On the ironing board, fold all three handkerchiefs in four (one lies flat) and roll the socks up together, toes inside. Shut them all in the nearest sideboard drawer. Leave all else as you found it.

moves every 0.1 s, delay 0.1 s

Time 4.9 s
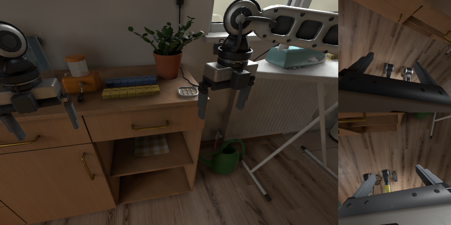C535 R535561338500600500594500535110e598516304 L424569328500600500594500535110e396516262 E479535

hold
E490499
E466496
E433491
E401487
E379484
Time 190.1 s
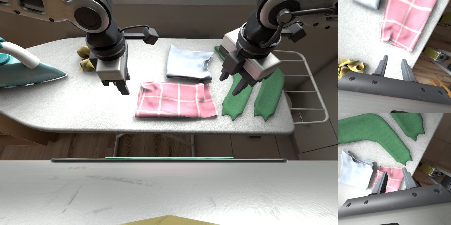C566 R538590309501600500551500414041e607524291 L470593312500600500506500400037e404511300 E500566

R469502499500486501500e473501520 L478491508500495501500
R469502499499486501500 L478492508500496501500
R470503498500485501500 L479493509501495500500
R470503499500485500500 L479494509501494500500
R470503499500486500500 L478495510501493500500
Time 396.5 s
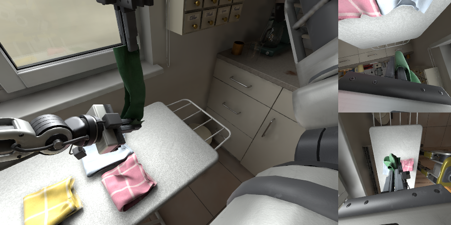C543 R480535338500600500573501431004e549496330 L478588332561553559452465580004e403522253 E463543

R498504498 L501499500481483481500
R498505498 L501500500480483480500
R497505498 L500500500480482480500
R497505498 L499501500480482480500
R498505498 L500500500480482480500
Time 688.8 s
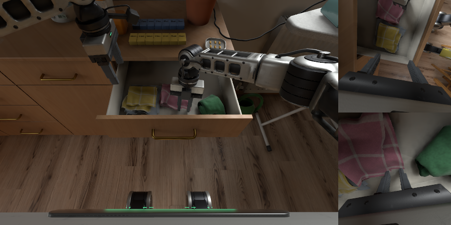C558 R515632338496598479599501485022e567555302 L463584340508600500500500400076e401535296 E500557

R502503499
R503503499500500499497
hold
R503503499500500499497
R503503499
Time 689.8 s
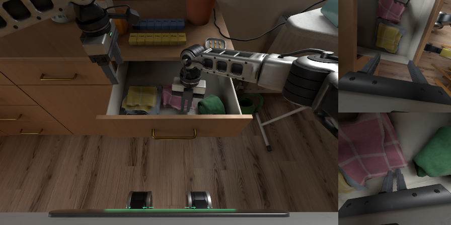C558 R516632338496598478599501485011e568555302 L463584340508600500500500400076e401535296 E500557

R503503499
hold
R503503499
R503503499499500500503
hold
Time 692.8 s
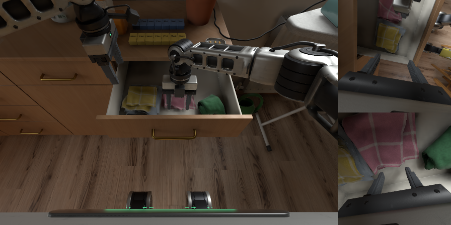C558 R509627336500598480600500496057e563552304 L463584340508600500500500400076e401535296 E500557

R496502500
hold
R500500500500500500503
hold
hold
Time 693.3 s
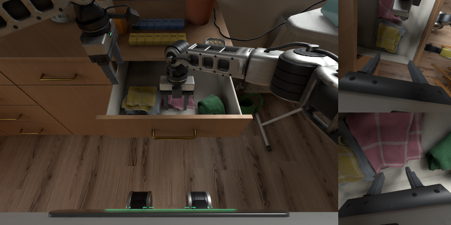C558 R507627336500598480600500498058e561553304 L463584340508600500500500400076e401535296 E500557

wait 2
R500500501
R499501501500500500496
R498502502
R498503502501500501500
R498504502
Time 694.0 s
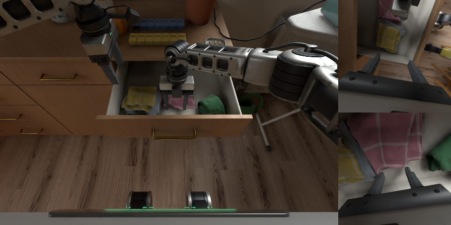C558 R507628337500598480600500498056e560553304 L463584340508600500500500400076e401535296 E500557

R499504501501501501500
R499505501
R500505501500500500497
R500505500
R500504500
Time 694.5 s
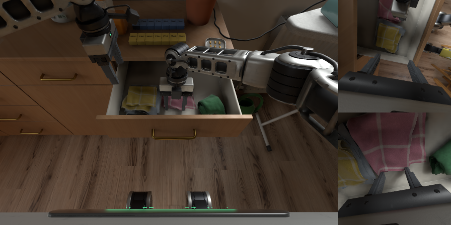C558 R506630338499598481600501497053e559554304 L463584340508600500500500400076e401535296 E500557

R500503500
R500502500
hold
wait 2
R500501500
R500502500
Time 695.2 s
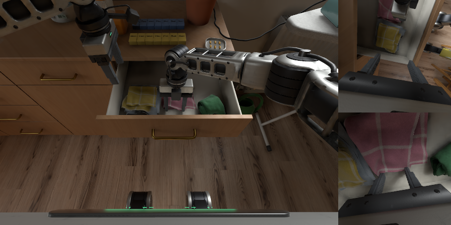C558 R506631338499598481600501498053e559555303 L463584340508600500500500400076e401535296 E500557

R500503500
R500503499
R500503499
R500504499
hold
R500503499
R500503499500500501503
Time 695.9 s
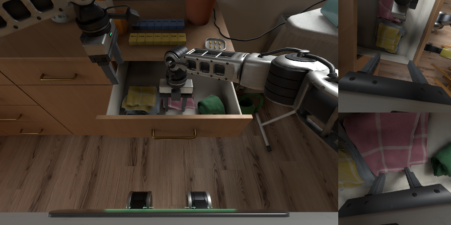C558 R506632338499598481600501497053e558555303 L463584340508600501500501400076e401535296 E500557

hold
R500502499499500500504
R502503500
hold
R503503499
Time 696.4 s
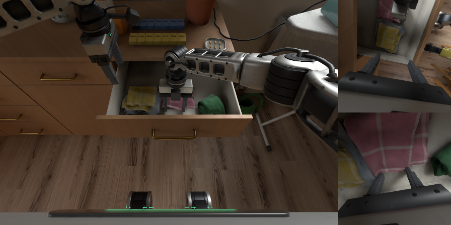C558 R506632338499598481600500498058e558555303 L463584340508600500500500400076e401535296 E500557

R503503499500501501505
hold
R502503499500500500503
R503504499
hold
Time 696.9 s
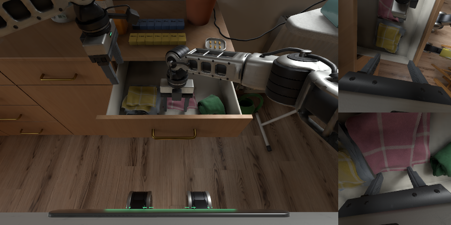C558 R507632338499598481600501497066e559555303 L463584340508600500500500400076e401535296 E500557

R503504500500500500503
R503504500500500501505
hold
R503504499499500500503
R503504499499500500500
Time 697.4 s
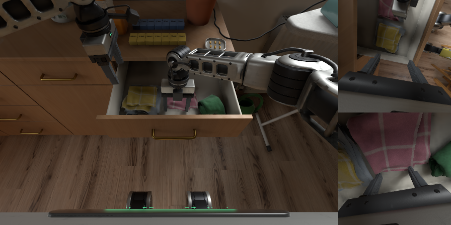C558 R508632338499598482600501497071e560555303 L463584340508600501500500400076e401535296 E500557

R503504499500500501503
R503503499
R503503499499500501503
hold
R502504499
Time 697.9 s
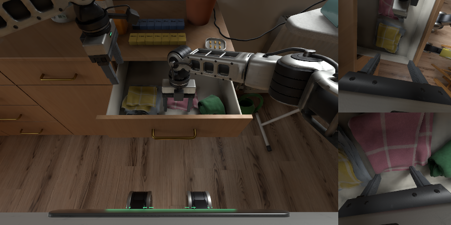C558 R508632338499598481600501498079e561555303 L463584340508600500500500400076e401535296 E500557

R502504499500501500500
R503504499
hold
hold
hold
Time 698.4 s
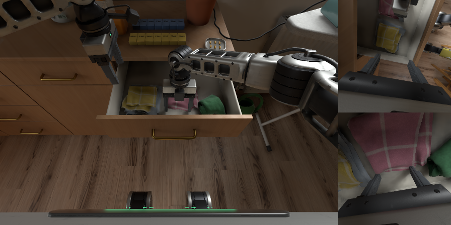C558 R509632338499598481600500497079e561555303 L463584340508600500500500400076e401535296 E500557

R501503500
R501500499
R501496499
R501491500
R500486500500500501500
R499484500
R499484501501500500500
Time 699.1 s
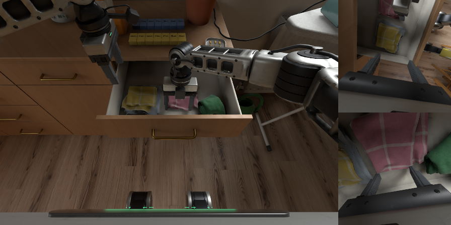C558 R509628337499598481600501497079e563553304 L463584340508600500500500400076e401535296 E500557

R500484501502500500500
R499484501502500500500
R499484502502500500500
R498484503502500500500
R498484503502500500500
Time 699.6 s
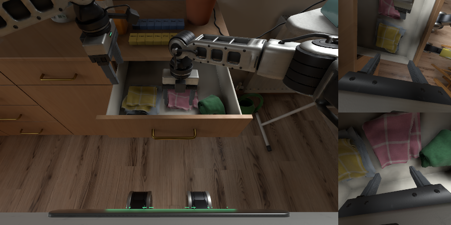C558 R509620338498599484600501497079e566549305 L463584340508600500500500400076e401535296 E500557

R498484503502500500500
R498484503502500500500
R498486503
R498488504501500499500
R498492503501500499500
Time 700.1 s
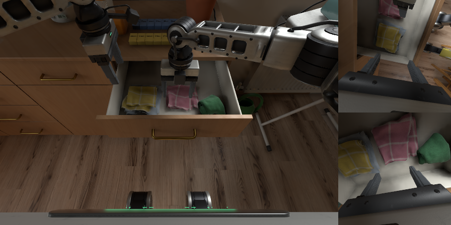C558 R508611340498599488600501497079e567544306 L463584340508600500500500400076e401535296 E500557

R499495502
hold
hold
hold
R500501499500500500496
R502503499500500500485
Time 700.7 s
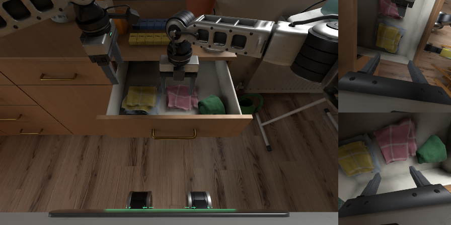C558 R508609341499599489600500497079e567543306 L463584340508600500500500400076e401535296 E500557

R505507498
R507510498499499500486
R508512497
R509514497498500500485
R510515497498500500500
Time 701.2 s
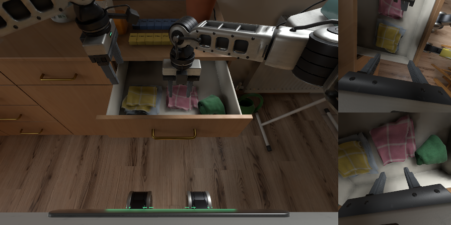C558 R510612340499599488600500498050e569545306 L463584340508600500500500400076e401535296 E500557

R509515498499499500486
R509515498499499500500
R509514498498500500490
R509514498498500500500
R509515498498500500489
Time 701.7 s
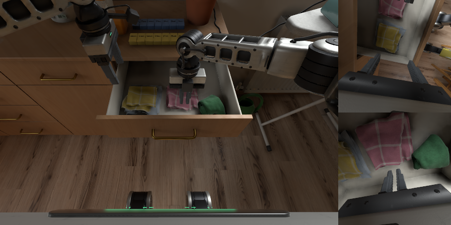C558 R515620338499599485600500498011e571549304 L463584340508600500500500400076e401535296 E500557

R509516498498500500500
R507515499498500500500
R504514499
R501513500
R500509500
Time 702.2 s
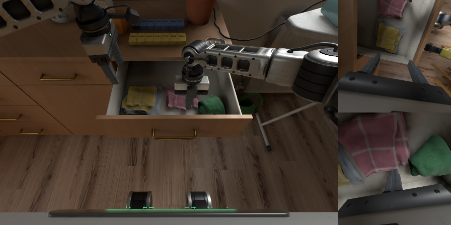C558 R519629337499598481600500498000e571552302 L463584340508600500500500400076e401535296 E500557

R500506500
hold
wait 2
R500500500
R500501500
R500502500
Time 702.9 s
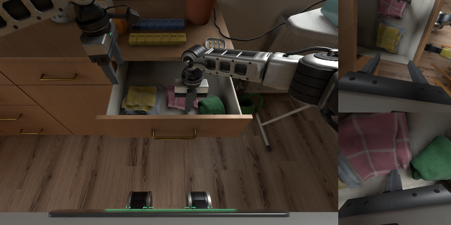C558 R519631337499598482600500498000e570554302 L463584340508600500500500400076e401535296 E500557

R500503500
R500503499
R500503499
R501503499
R502503499
R504503499
R505503500
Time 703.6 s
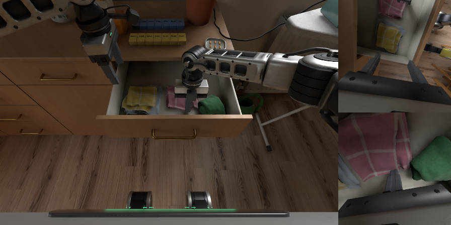C558 R519632337499598482600501499000e570554302 L463584340508600500500500400076e401535296 E500557

R505503500
R505503499
R505503499
R505503499
R505503499
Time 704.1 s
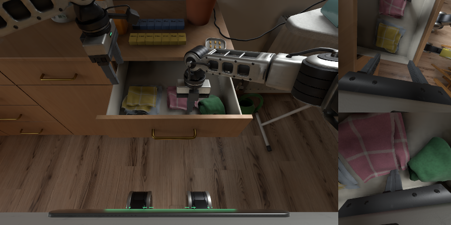C558 R521632338499598482600501498000e572554302 L463584340508600500500500400076e401535296 E500557

R505503499
hold
R503504500
hold
hold
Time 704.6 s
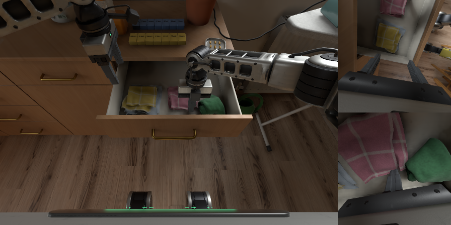C558 R522632338499598482600501499000e573554302 L463584340508600501500501400076e401535296 E500557

hold
R502501499
R502498499499500499500
R501492500
R499485500
R498481500500500499500
R497479500501499499500
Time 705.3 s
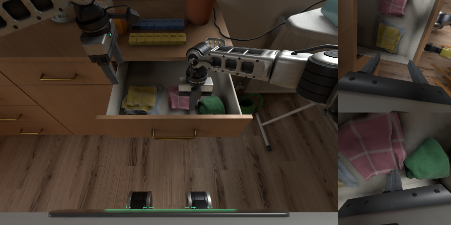C558 R522629337500598481600500499000e574552302 L463584340508600500500500400076e401535296 E500557

R496478500502499500500
R496478499502500500500
R495478499502500500500
R494478500503499500500
R494478500503499500500
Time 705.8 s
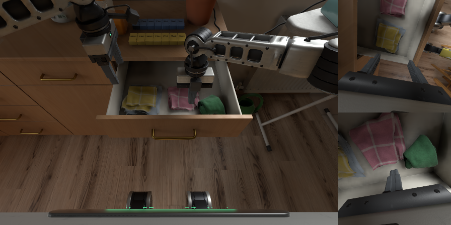C558 R520617337501599484600499499000e576546303 L463584340508600500500500400076e401535296 E500557

R495479499503500500500
R495479497503500500500
R495479495504500500500
R495480493505500500500
R495481491505500500500
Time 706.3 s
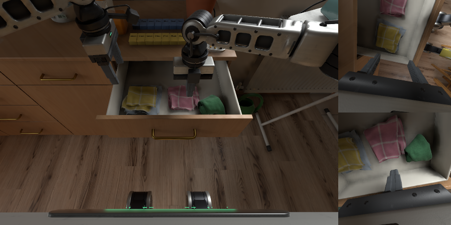C558 R517605336501600491600499500000e578541304 L463584340508600500500500400076e401535296 E500557

R495482491504500500500
R496485492504500500500
R497490494
R498494496501500500500
R498497498
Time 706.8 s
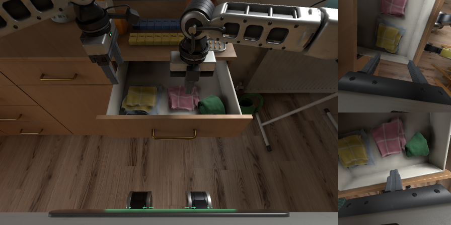C558 R515597332501600499600499500000e581537304 L463584340508600500500500400076e401535296 E500557

hold
hold
hold
R500500497501500500500
R499499494502500500500
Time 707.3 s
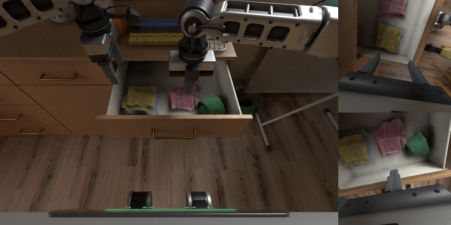C558 R515596331501600499600499500000e581536304 L463584340508600500500500400076e401535296 E500557

R497499490504500501500
R495499485505500501500
R495499481506500500500
R495498479508500500500
R494499478508499500500
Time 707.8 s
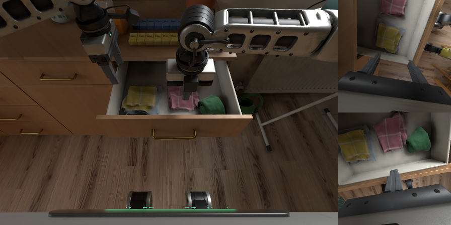C558 R512595324500600509600500500000e583536303 L463584340508600500500500400076e401535296 E500557

R494500478508499500500
R494502477509500500500
R494505476510500500500
R494509477511500500500
R495512480512500500500
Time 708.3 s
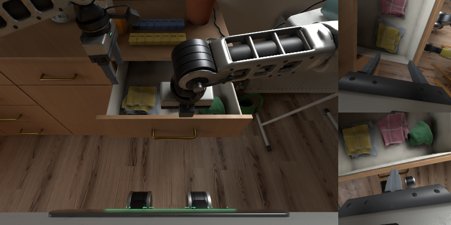C558 R509597311500597526600500501000e581537304 L463584340508600500500500400076e401535296 E500557

R497515486511500501500
R499517492510500501500
R500521496509500500500
R500523498508500500500
R500520502506500500500
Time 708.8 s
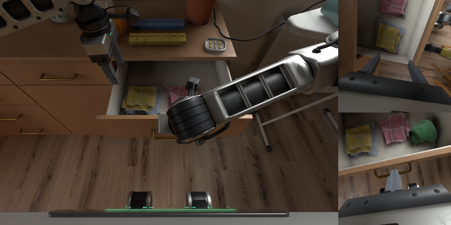C558 R508605306500590543600500501000e576543304 L463584340508600500500500400076e401535296 E500557

R500515506505500500500
R500509507503500500500
R500505506
R500502504501500500500
hold
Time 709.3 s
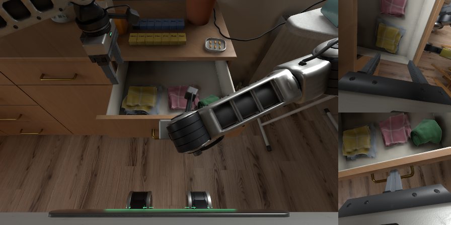C558 R508612309500587550600500501000e575547303 L463584340508600500500500400076e401535296 E500557

hold
R500500501
R500500504
R500500508501500500500
R500499512502500500500
R500499516502500500500
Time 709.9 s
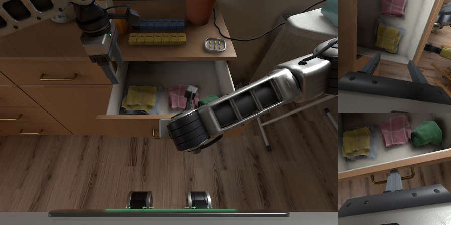C558 R508612310500586551600500501000e575547303 L463584340508600500500500400076e401535296 E500557

R500499518503500500500
R500500518503500500500
R500500518503500500500
R500500518503500500500
R499500518504500500500
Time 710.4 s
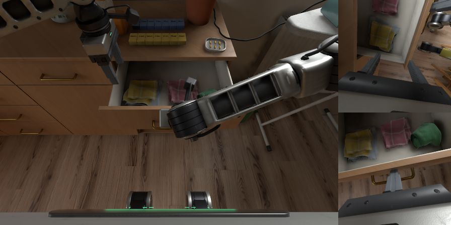C558 R508612319500584554600500501000e576545304 L463584340508600500500500400076e401535296 E500557

R499500517504500500500
R500500517503500500500
R500499518503500500500
R500499518503500500500
R500500518504500500500
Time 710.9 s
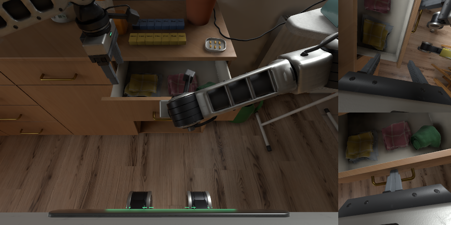C558 R508612328500581559600500500000e576544304 L463584340508600500500500400076e401535296 E500557

R499500517504500500500
R500500517503500500500
R500500517503500500500
R500500518503500500500
R500500517503500500500
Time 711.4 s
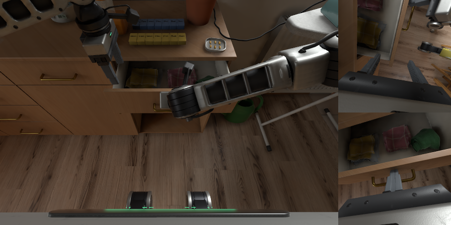C558 R508612337500577564600500500000e575543304 L463584340508600500500500400076e401535296 E500557

R500500517503500500500
R500500517503500500500
R499500518503500500500
R499500518504500500500
R499500517
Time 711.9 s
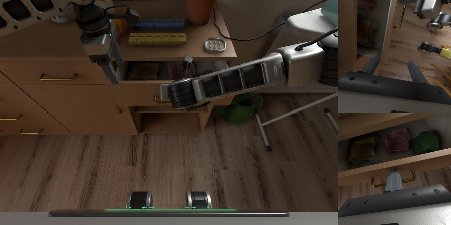C558 R508612347500573568600500500000e574543305 L463584340508600500500500400076e401535296 E500557

R500500517503500500500
R500500517504500500500
R500500517504500500500
R500500517503500501500
R500500518503500500500
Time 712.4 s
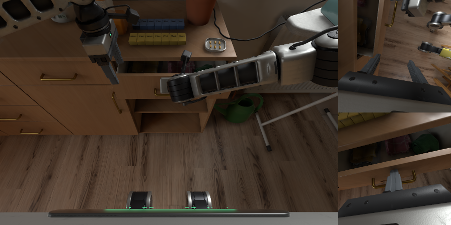C558 R508612356500569572600500500000e572543305 L463584340508600500500500400076e401535296 E500557

R500500518503500500500
R500500517503500500500
R499500517503500500500
R499500517503500500500
R499500515503499500500
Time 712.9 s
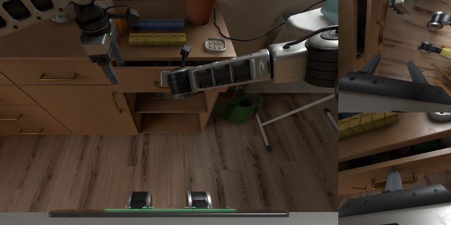C558 R508612365500565576600500500000e570544305 L463584340508600500500500400076e401535296 E500557

R500499513
R500499509502500500500
R500499507
hold
hold
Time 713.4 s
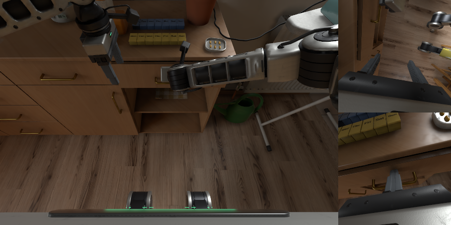C558 R508612371500562579600500501000e568545306 L463584340508600500500500400076e401535296 E500557

hold
R500500501
R500500503
R500500505
R500500505
R500500504
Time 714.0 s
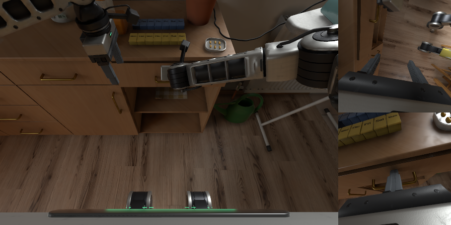C558 R508612372500562578600500501000e568545306 L463584340508600500500500400076e401535296 E500557

R500501504
R500501505
R500501505
R500500504
R500500504
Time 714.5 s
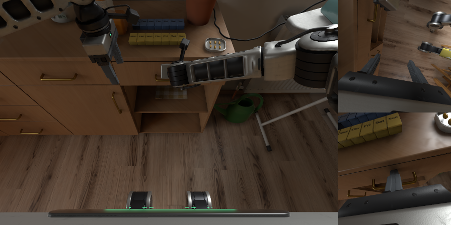C558 R508612375500562579600500501000e567545306 L463584340508600500500500400076e401535296 E500557

R500500505
R500500505
R500500505501500501500
R500500505
R500500506
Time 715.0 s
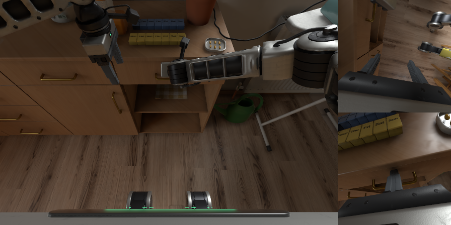C558 R508612376499562579600500501000e566545306 L463584340508600501500501400076e401535296 E500557

R500500500500500500500
hold
hold
hold
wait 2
R501500498500500500510
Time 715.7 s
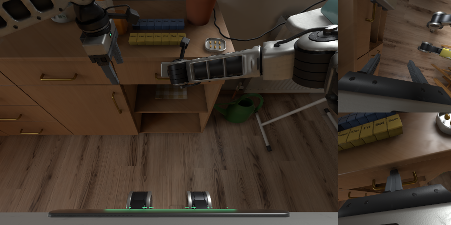C558 R508612376499562579600501500000e566545306 L463584340508600500500500400076e401535296 E500557

R502499494499500500514
R503497487498500499500
R505495481497500499510
R507494478496500500500
R509492477495500500509
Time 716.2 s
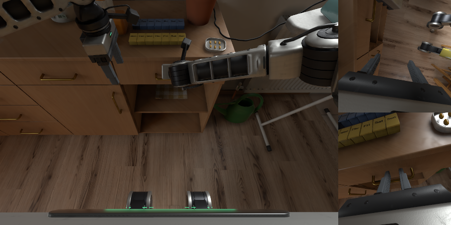C558 R509610371500564577600500501024e569543306 L463584340508600500500500400076e401535296 E500557

R510490476494500500500
R511490476493500500509
R512490478493500499500
R513489478493500499509
R514488479493500500500
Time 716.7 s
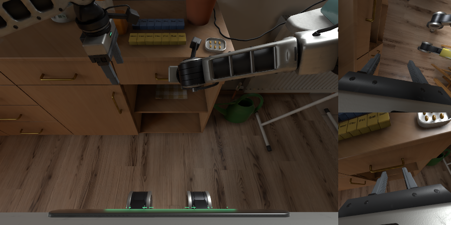C558 R514606360499571571600500501042e579537304 L463584340508600500500500400076e401535296 E500557

R515487479493500500509
R516486480494501500500
R517486480493501500510
R518486481493500500500
R518485482493500500509
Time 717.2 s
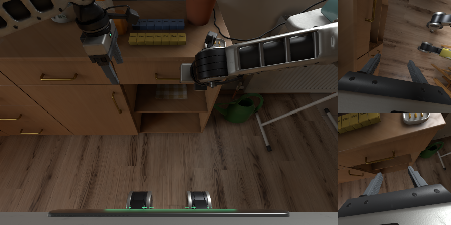C558 R523598347500580560600500500070e590531301 L463584340508600500500500400076e401535296 E500557

R519484483493500500500
R520483484494500499507
R520484486494500499500
R517487488494500500500
R512490492496500500500
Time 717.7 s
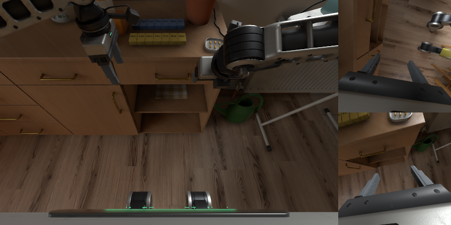C558 R533590338500586551600500501086e601524294 L463584340508600500500500400076e401535296 E500557

R507494496498500500500
R503497499
R502499500500500500503
hold
hold
